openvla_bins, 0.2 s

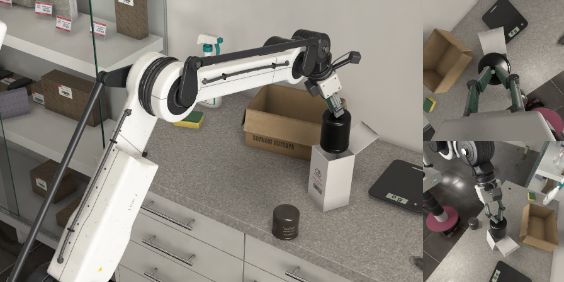R 331 -82 1850, 38 58 72, 41 59 -69, 10. Camera 1247, 0 -84 -54

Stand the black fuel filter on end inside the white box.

128 130 129 128 128 128 1
